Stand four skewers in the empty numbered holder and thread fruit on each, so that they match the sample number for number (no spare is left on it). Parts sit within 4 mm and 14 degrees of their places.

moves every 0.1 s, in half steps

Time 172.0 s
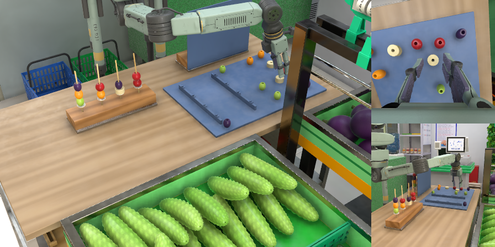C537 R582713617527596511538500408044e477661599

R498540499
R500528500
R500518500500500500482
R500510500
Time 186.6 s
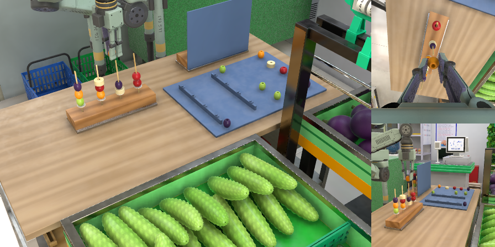C537 R439670574500600500573500432024e376646627

R509508509
R506514507
R503522503e495494511
R501532503e493486519
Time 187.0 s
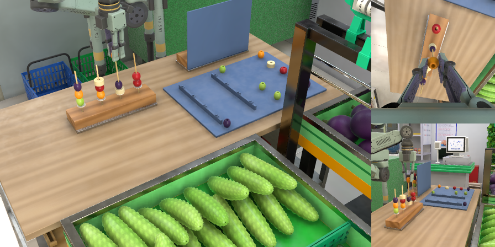C537 R440673575500600500573500432024e375646628

R507542508e491496516
R512550512e489512506
R508554510
R499552506
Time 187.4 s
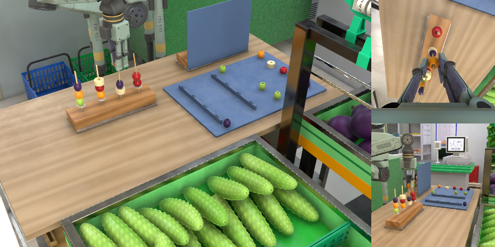C537 R442683577500600500573500432024e373648630

R490552502
R487550499
R492534498
R498516499500500500515
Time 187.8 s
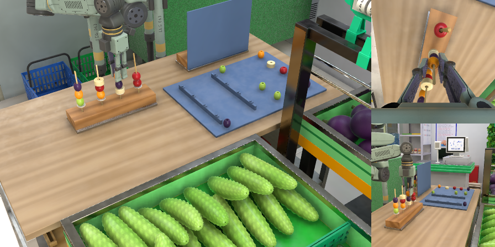C537 R440693578500600500573500432024e370653631

R500506500
hold
hold
hold
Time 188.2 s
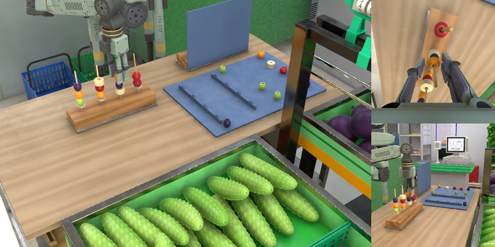C537 R440694577500600500573500432039e370653631

hold
hold
hold
R500472500
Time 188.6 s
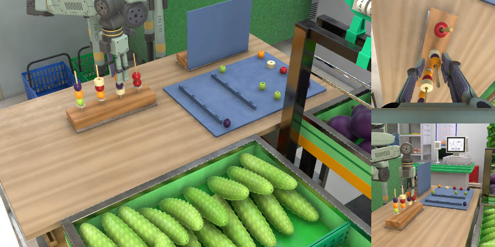C537 R440693578500600500573500432039e370653631

R500442500
R505416503
R517412510
R546446530
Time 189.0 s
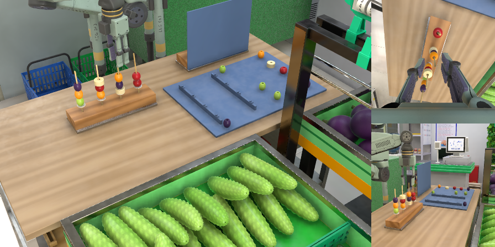C537 R442676579500600500573500432039e374646631

R577492549502502501497e527468488
R600528561502504501497e533472482
R608542567500506500497e538482469
R614548572500508500500e547506445
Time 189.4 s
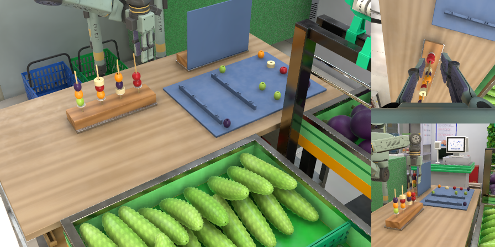C537 R463682592499600500571500430036e381640626

R616548573501508498500e560522426
R616548573501508498500e574524422
R612546572501508498500e587526421
R614546572501508498500e598516431
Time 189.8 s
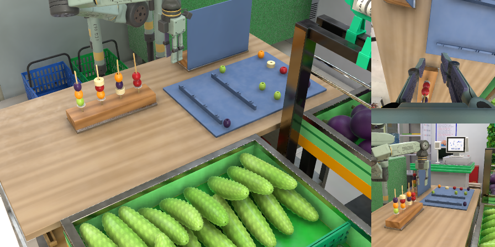C537 R488692607499600500567501426036e396644611

R616548573501508498500e613522431
R612544572499508497500e621526439
R616546573501508498500e633532445
R616548573501508498500e638518464
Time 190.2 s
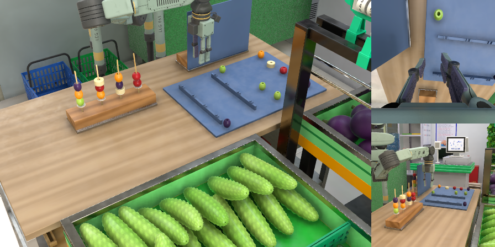C537 R512701622499600500562501422036e423648597

R610544568e629508482
R590536557499502497500e611524487
R569528543e586536489
R543518526
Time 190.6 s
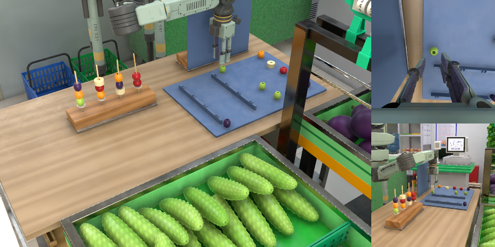C537 R530708633499600500561501421036e448652594

R521508512
hold
hold
hold
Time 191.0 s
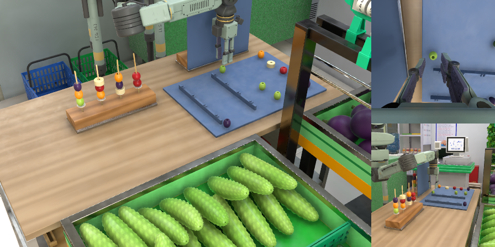C537 R531709634500600500561500421036e451653594

R502500501
hold
R500500500
hold
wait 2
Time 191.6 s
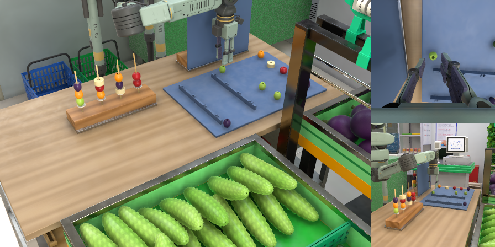C537 R531709634500600500561500421036e451653594

Re496486505
Re491470509
hold
hold
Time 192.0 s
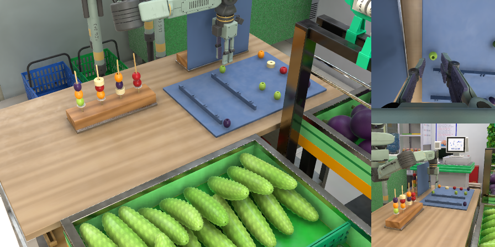C537 R531709634500600500561500421036e450649595

hold
hold
R500502500
R500518500501502498500
R500534500
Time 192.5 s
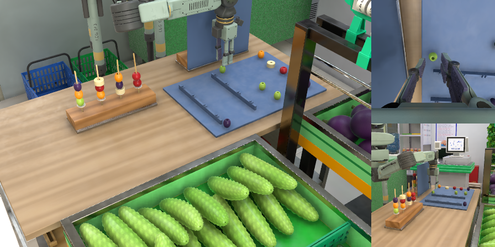C537 R531711634500600500560500420036e450650595

R498542499
R500538500
R499528502
R499518502500500500483
